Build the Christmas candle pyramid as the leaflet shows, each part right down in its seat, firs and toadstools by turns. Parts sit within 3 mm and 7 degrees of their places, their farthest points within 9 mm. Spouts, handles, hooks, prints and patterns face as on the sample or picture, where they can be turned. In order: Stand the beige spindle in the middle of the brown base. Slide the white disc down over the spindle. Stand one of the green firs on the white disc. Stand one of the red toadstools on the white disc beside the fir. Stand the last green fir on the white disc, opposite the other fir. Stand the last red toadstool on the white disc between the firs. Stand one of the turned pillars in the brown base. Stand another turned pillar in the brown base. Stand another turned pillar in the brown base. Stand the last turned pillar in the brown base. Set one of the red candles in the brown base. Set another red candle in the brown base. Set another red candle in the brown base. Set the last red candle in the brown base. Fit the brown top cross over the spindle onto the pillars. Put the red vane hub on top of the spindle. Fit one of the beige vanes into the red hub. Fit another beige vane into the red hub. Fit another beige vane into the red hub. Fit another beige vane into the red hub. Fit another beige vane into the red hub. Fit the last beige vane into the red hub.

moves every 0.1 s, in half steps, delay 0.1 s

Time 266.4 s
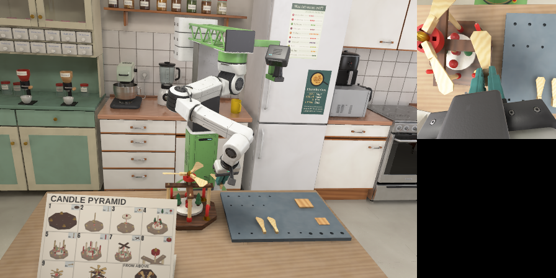C521 R525658542483587547594500534011e480582573

R417452544500482500500
R415454545501480502500e452426553
R412458544501480502500e455422558
R415466540502480499500e457448562
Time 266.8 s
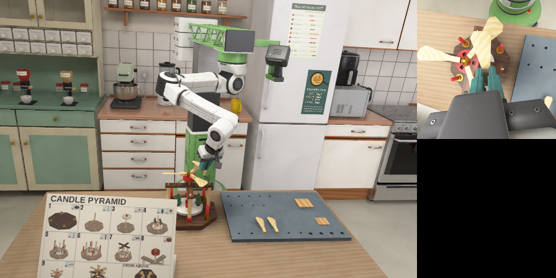C521 R507648551476587543588501547011e467571585

R422478536502482499500e461472560
R440500528500486500500
R458522520500490500500
R478532510501494502500
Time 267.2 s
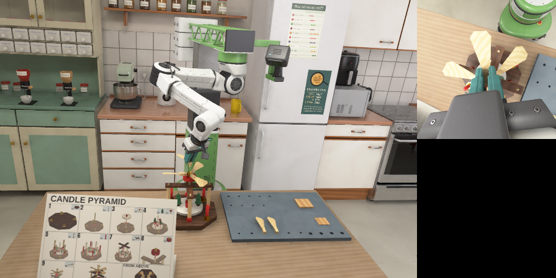C521 R492645559472587540582500557011e459563597

R493528504
R498516501
hold
hold
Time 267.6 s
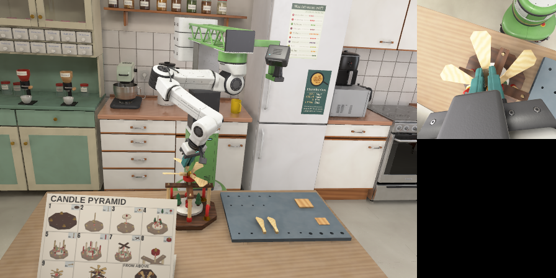C521 R490650559470587540581500559011e458567599

hold
R503510501497500499500
R503518501495500499500
R501520502
R500516500
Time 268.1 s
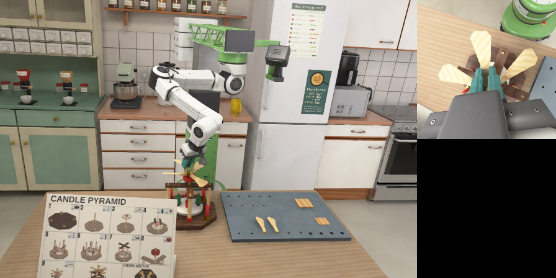C521 R490653559471588538581501559011e457569599

hold
R500502500
hold
hold
R498504501491500492500
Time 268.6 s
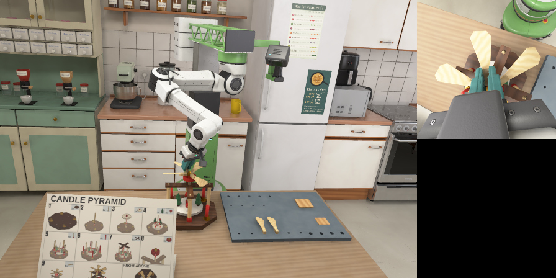C521 R490654560471588538581501559011e457570599

R499510503482500485500
R499512505478500483500
R499512503481500483500e474506555
R498514501487500489500
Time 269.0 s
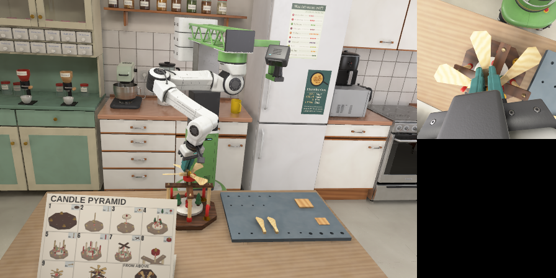C521 R490656560478593529581501559011e453571607

R500518500
R503518498
R503516498
R502512499
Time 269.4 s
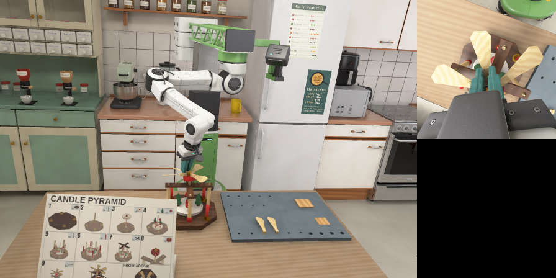C521 R490658560483596523581500559011e451573611

R502510499503500501500
R502504499513500506500
R502498499522500515500
R502492499528500521500
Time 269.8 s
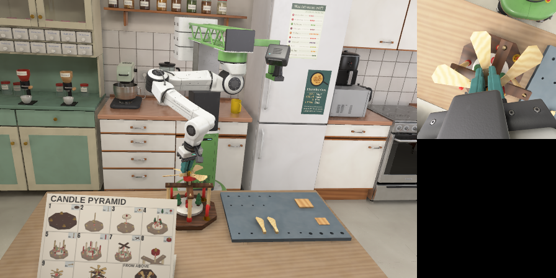C521 R490658560480594528581500559011e454572605

R503488501528500521500
R503492501517500513500
R500496500
hold
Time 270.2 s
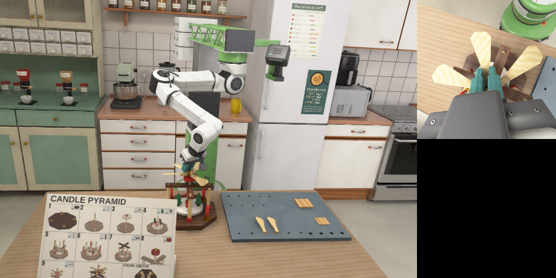C521 R490657559470586541581500559011e459571597

hold
R500498500500500500510
R500498500500500500504
hold
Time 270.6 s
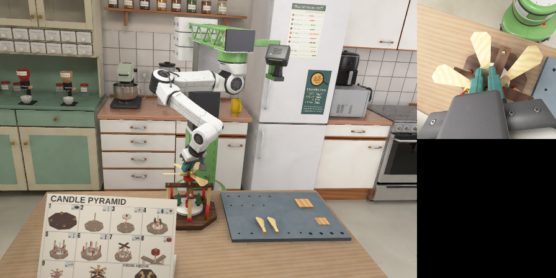C521 R490657559470586542581500559011e459571597

hold
hold
hold
hold
R500488500
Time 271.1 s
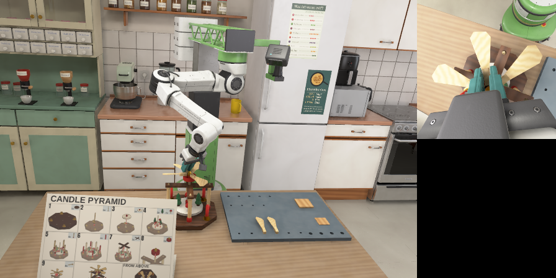C521 R490656559470586542581500559015e459571597

R502474499
R506452499500502500500
R515438494500504500511e509456495
R533446485500506500500e517466481
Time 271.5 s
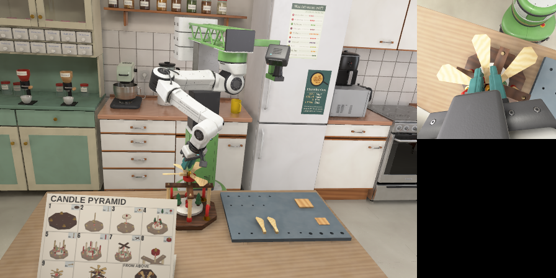C521 R491649559470586542582500558015e459565597

R553466476500508500500e527486463
R570494466500512500500e538508446
R584516458500516500500e550524431
R592530456502516499500e555534431
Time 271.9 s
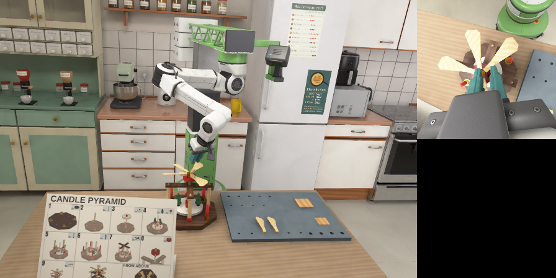C521 R503644553473586544585500552025e467565586

R593534457500516500500e560538433
R593534457499516498500e562536439
R591534458499516498500
R591536458498516501500
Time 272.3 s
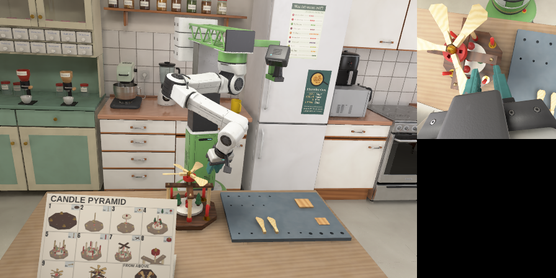C521 R523651544479586547591499541026e480573573

R592538460498516501500
R592538460499516498500e571536459
R592540463499518498500e575534461
R592542463497518499500e580536463
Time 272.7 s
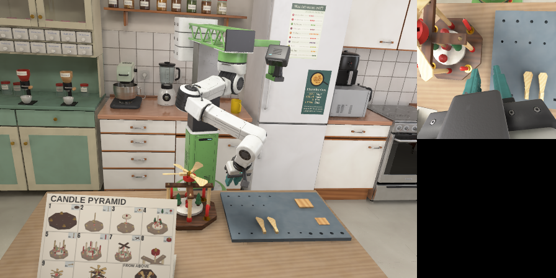C521 R541658536484586549595500531026e492580565

R591546465497516499500e580540470
R589546466497516499500e583540475
R584556470498516501500e585544483
R573570474500514500500e585550490
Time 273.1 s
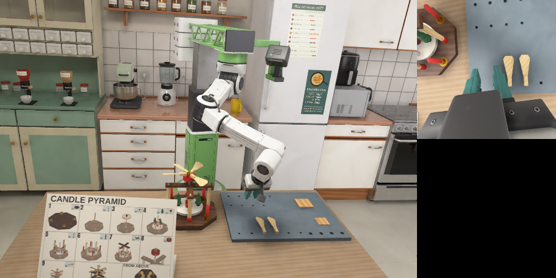C521 R563670527491586550598500517026e515591557

R560580479499512498500e580554495
R540584486497508499500e569554499
R524578490497504499500e555548507
R510558497
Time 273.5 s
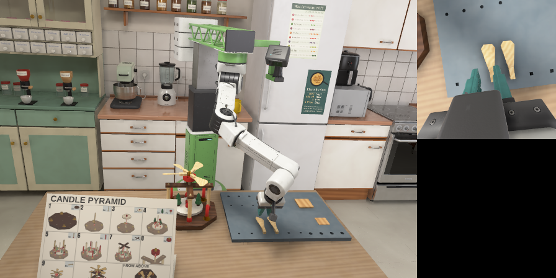C521 R574686523495586550600500510026e531602557

R502538499
R500518500
hold
R500498500
